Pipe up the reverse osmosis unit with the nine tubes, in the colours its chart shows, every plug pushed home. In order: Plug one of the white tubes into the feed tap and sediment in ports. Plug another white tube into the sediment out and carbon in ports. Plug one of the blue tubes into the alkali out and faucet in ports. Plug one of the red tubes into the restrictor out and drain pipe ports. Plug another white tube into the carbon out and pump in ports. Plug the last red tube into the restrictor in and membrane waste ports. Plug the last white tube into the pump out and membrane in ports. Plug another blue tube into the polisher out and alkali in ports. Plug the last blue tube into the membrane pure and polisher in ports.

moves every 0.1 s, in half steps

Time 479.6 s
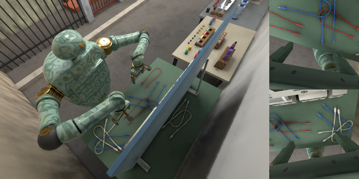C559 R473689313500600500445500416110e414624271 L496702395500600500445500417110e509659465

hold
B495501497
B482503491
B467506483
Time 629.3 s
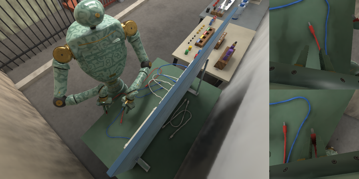C559 R428749344501586450400500499012e362690343 L466748343466587463426500568029e514704430

hold
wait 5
R488500504 L496500496500494500500
R472500506 L492500490500486500500
R452500511 L486500484500476500500
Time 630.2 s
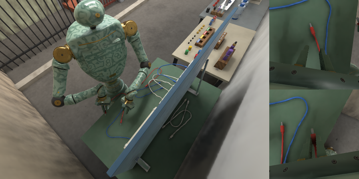C559 R424749344501586450400500499012e359690344 L465748341469587461422500562029e513705429

R440498515 L482500476500466500500
R440500515 L475500468500458500500
R450500513 L475500464500452498500
R468500507 L475498466500454498500
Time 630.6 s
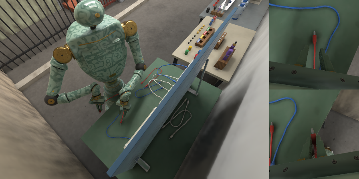C559 R413749347501586450400500499012e349686345 L460748334482587454406500535029e503707426

R484500504 L480498472500460498500
L486500480500470498500
L490500488498482500500
L496498496498492500500
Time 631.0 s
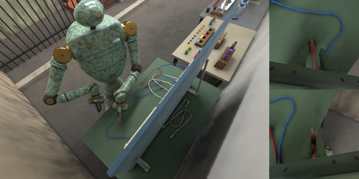C559 R412749347501586450400500499012e347686346 L457748330491587451401500517029e494707423

hold
hold
hold
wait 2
L500504498500492500500
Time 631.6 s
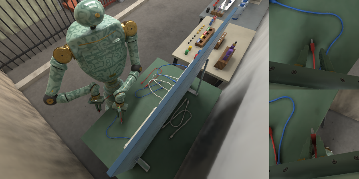C559 R412749347501586450400500499012e347686346 L457748330492587451401500516029e493707423

L500510496500482500500
L498520494500470500500
L498530492500462498500
L498540492500464498500
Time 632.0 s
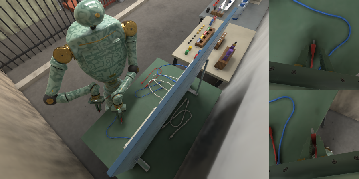C559 R412749347501586450400500499012e347686346 L457753329504587450400500493029e487707422

L500548494500474500500
L500546496e496492488
L502538498498496500500e514490486
L502524500e512494490
